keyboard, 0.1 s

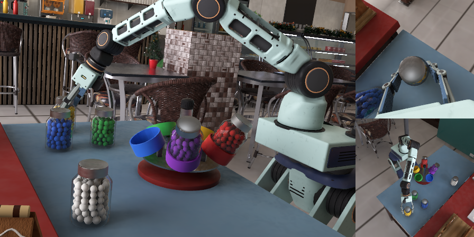R -341 316 1262, -49 87 6, 12 0 99, 74. Base. Camera 383, 3 23 97, 99 -11 0

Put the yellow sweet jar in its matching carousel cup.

> d1 r11 x10
